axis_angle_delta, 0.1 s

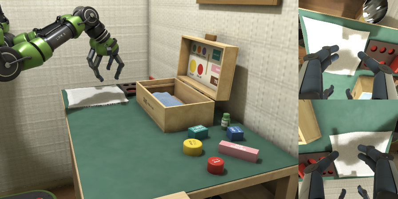R 501 -13 110, 0 0 -100, -100 0 0, 45, tips 0 -32 146, 12 30 147, -12 30 147. L 502 153 110, 0 0 -100, 100 10 0, 45, tips 0 32 146, 12 -30 147, -12 -30 147. Base. Camera 299 -1071 397, 31 89 -34, 94 -33 0

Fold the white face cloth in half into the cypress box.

right position: -2.4 1.1 -2.4; rotation: 0.69 0.71 0.14 0.1; gripper: 4.5; thumb: 0.0 0.1 0.0; index: 0.0 0.0 0.0; middle: 0.0 0.0 0.0
left position: -2.4 1.1 -2.4; rotation: 0.02 0.11 0.99 0.4; gripper: 4.5; thumb: 0.0 0.0 0.0; index: 0.0 0.0 0.0; middle: 0.0 0.0 0.0
base: 0.0 0.0 0.0
